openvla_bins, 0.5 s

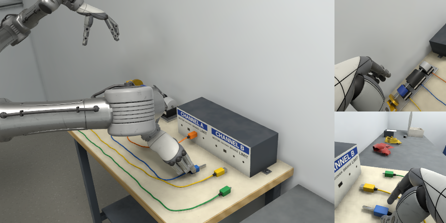R 67 168 1133, 52 63 58, 44 38 -81, 14, tips 15 29 134, 16 72 136, 7 47 80, -11 43 71. L -256 -275 1415, 8 89 46, -93 23 -29, 104, tips 9 10 133, 25 -112 135, 7 -113 135, -11 -113 131. Camera 703, -8 -88 -46

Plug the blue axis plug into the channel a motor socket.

134 135 134 128 128 128 35 128 128 128 128 128 128 128 128 128 128 128 128 128 128 128 128 128 128 255 128 128 128 128 128 128 128 128 128 128 128 128
